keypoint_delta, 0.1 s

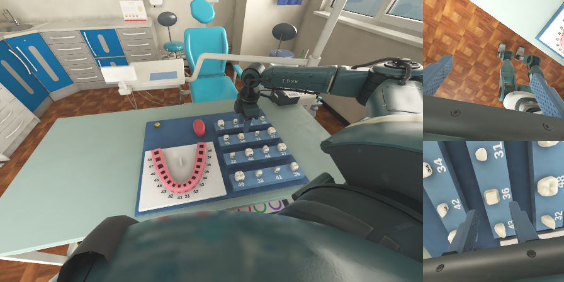R 130 431 472, 0 100 0, 20 0 -98, 44. L -444 64 47, 0 100 0, 86 0 50, 110. Base. Head -30 48. Camera 534, 0 74 67, 100 0 0

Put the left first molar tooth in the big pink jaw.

R501510501500500500500500500 L500500500 B500500500 E501500
